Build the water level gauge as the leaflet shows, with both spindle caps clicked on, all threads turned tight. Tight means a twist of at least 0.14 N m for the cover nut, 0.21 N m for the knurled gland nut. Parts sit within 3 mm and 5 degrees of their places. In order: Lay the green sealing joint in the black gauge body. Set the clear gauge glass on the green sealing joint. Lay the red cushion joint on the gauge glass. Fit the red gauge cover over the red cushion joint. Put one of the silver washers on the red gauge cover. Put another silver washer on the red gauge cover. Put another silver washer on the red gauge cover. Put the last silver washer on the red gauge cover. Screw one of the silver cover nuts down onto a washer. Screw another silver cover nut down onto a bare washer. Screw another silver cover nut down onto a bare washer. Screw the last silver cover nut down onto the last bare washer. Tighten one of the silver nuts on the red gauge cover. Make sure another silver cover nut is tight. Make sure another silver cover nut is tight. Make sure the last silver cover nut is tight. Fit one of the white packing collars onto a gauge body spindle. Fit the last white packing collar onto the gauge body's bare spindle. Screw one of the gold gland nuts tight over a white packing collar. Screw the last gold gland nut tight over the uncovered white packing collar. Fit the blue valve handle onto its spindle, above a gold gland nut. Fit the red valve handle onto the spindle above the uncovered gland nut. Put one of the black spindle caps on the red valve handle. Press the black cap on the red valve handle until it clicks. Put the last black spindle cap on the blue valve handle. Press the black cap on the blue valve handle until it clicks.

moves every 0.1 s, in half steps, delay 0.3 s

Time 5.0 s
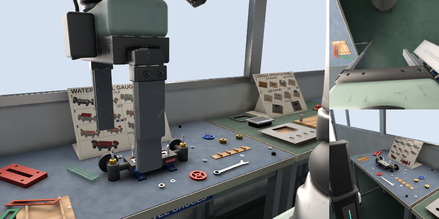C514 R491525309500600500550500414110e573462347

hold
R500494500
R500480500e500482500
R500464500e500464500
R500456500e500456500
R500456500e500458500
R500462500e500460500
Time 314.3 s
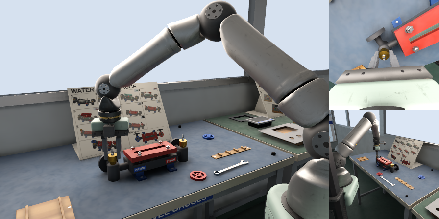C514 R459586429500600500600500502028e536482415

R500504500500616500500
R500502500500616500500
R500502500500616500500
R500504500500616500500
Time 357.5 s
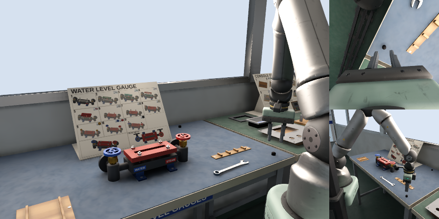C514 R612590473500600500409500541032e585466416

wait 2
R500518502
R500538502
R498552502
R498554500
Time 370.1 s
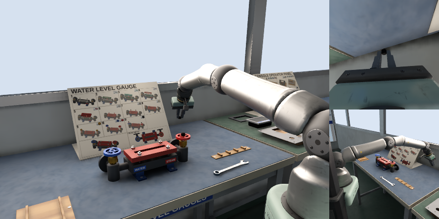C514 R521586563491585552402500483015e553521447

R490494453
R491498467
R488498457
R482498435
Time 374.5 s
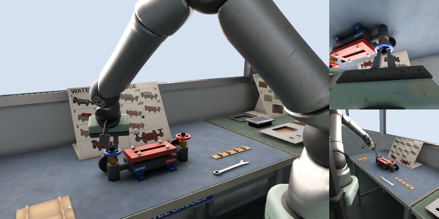C514 R459577430491585552402500482025e520475351

R500494500484500497500
R502488502469500495500
R502490500453500490500
R500492498441500489500
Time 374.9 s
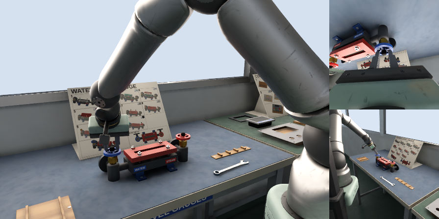C514 R459577430491586551402500482024e520474352

R498492498445500491500
R500494496457498494500
R500498496476498496500
R500500500492500499476
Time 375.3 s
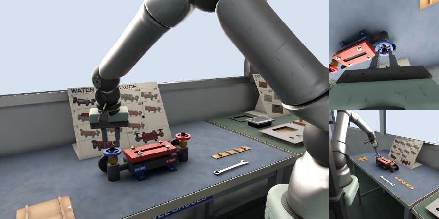C514 R459575430497598520401500483024e523471371

hold
hold
hold
hold
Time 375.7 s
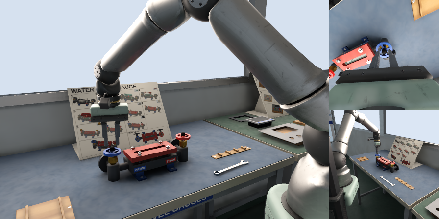C514 R459574429500600500402500482016e523474381

R500508500
R500514500
R500510500
R500504500
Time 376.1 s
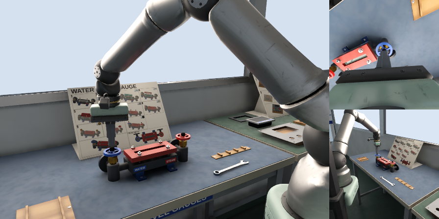C514 R459574429500600500402500482000e523474381

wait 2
R500512500
R500520500
R500526500
R500534500
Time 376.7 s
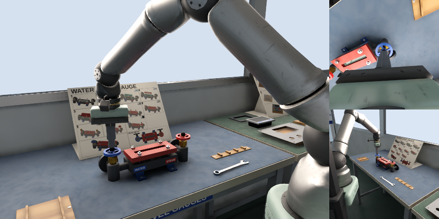C514 R459576429500600500402500482000e523474381

hold
R500530500
R500518500
R500506500
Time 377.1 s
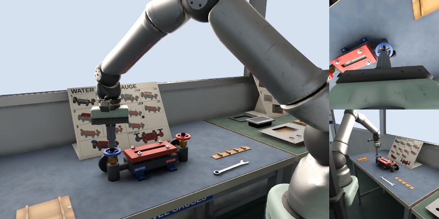C514 R459576429499600501402499482000e522475381

R500502500
hold
hold
hold
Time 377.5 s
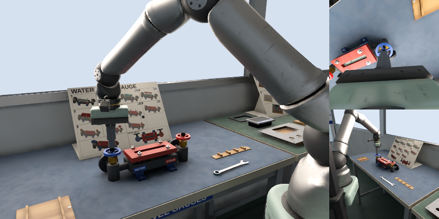C514 R459576429500600500402500482000e522475381

R500480500
R502454498500500500540
R511430493
R525420486500500500540
R552426473500500500527
R573440461500500500529
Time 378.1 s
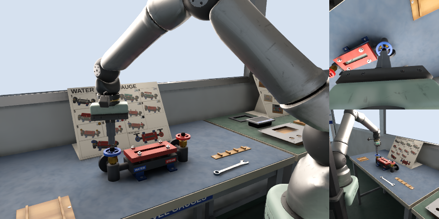C514 R459571429500600500402500482006e524473380

R584452456
R584464456498500498505
R569476464
R546486474
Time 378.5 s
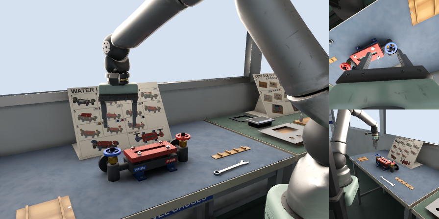C514 R470555423499600501402499482075e538462374

R523494488
hold
hold
hold
